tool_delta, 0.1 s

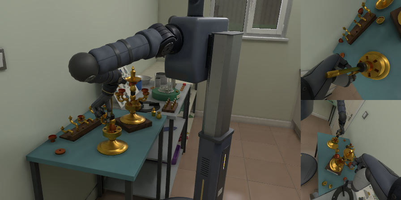R 65 244 1510, 0 100 0, -83 0 -55, 25, tips 15 19 124, 15 74 125, 6 44 74, -10 40 66, -21 40 59. L -199 489 1086, 21 94 -28, 87 -31 -38, 1, tips 16 -35 124, 16 -57 125, 7 -45 62, -10 -43 56, -22 -42 51. Base. Camera 656, 1 33 94, 100 -3 0

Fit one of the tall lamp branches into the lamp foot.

R500500500500500500499t500500500i500500500m500500499r500500500l500500500 L500500500500500500499t501487495i502512495m500500500r500500500l501500500 B500500500
